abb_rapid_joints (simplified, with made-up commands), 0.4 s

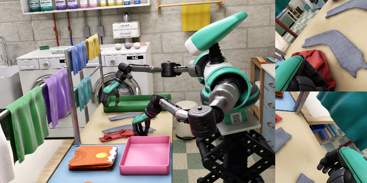R joints 86 45 -66 91 71 -68 16, 622 -148 90, 0 1 -100, 88 47 0, 33, tips 15 23 124, 21 71 125, 4 71 125, -12 72 122, -27 74 109. L joints 87 64 -85 133 53 -60 48, 446 113 16, 2 -1 -100, -88 47 -2, 0, tips 13 -38 126, 18 -51 125, 4 -48 126, -12 -47 122, -28 -49 109. Torso joints 201. Base. Camera 369 1550 675, 6 -96 -29, -100 -4 -8
T_ROB_R: MoveAbsJ [86.3,44.7,-66.3,90.9,70.7,-67.8,15.8], v10, fine, tool0;
T_ROB_R: g_MoveTo 33.2;
T_ROB_R: Set_thumb [15.0,22.9,124.1];
T_ROB_R: Set_index [20.7,70.7,125.3];
T_ROB_R: Set_middle [4.0,71.4,124.9];
T_ROB_R: Set_ring [-12.3,72.0,121.7];
T_ROB_R: Set_little [-27.2,74.2,109.1];
T_ROB_L: MoveAbsJ [86.9,64.4,-85.4,132.9,53.5,-60.5,47.6], v10, fine, tool0;
T_ROB_L: g_MoveTo 0.0;
T_ROB_L: Set_thumb [13.4,-37.7,125.6];
T_ROB_L: Set_index [17.7,-50.6,125.5];
T_ROB_L: Set_middle [4.3,-48.3,125.5];
T_ROB_L: Set_ring [-12.2,-47.2,121.7];
T_ROB_L: Set_little [-27.9,-48.9,109.1];
Set_torso [201.1];
Set_base [0.0,0.0,0.0];

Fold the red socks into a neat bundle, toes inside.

T_ROB_R: MoveAbsJ [86.3,44.8,-66.3,90.9,70.7,-67.8,15.8], v10, fine, tool0;
T_ROB_R: g_MoveTo 32.9;
T_ROB_R: Set_thumb [15.1,22.6,124.2];
T_ROB_R: Set_index [20.7,70.0,125.2];
T_ROB_R: Set_middle [4.0,71.5,124.9];
T_ROB_R: Set_ring [-12.4,71.9,121.7];
T_ROB_R: Set_little [-27.2,74.1,109.1];
T_ROB_L: MoveAbsJ [88.7,63.4,-83.8,132.1,57.5,-63.2,46.8], v40, fine, tool0;
T_ROB_L: Set_thumb [17.9,-64.6,115.1];
T_ROB_L: Set_index [19.5,-35.1,119.6];
T_ROB_L: Set_middle [4.7,-42.4,122.7];
T_ROB_L: Set_ring [-12.2,-47.9,121.7];
T_ROB_L: Set_little [-27.8,-49.6,109.1];
Set_base [0.0,-0.1,0.0];
